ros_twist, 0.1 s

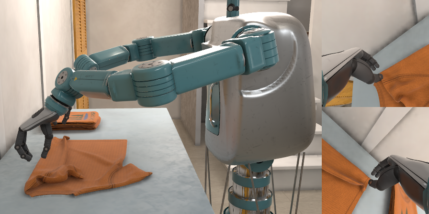R 656 -205 864, -3 0 -100, 100 0 -3, 17, tips 16 33 123, 21 63 125, 4 67 125. L 660 176 869, -1 0 -100, -99 -16 1, 23, tips 15 -29 124, 21 -66 125, 4 -68 126. Base. Camera 411 1287 1247, -8 -97 -22, -100 8 1

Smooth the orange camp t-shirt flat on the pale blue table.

right_twist: {linear: {x: 0.012, y: -0.004, z: -0.069}, angular: {x: 0.00, y: 0.00, z: 0.00}}
right_gripper: {position: 0.018}
right_thumb: {thumb_x: 0.014, thumb_y: 0.078, thumb_z: -0.006}
right_index: {index_x: 0.000, index_y: -0.055, index_z: -0.004}
right_middle: {middle_x: 0.000, middle_y: -0.013, middle_z: -0.004}
left_twist: {linear: {x: 0.021, y: 0.001, z: -0.072}, angular: {x: 0.00, y: 0.00, z: 0.00}}
left_gripper: {position: 0.011}
left_thumb: {thumb_x: -0.011, thumb_y: 0.128, thumb_z: 0.044}
left_index: {index_x: 0.000, index_y: -0.070, index_z: 0.030}
left_middle: {middle_x: 0.000, middle_y: 0.006, middle_z: 0.019}
cmd_vel: {linear: {x: 0.000, y: 0.000}, angular: {z: 0.00}}
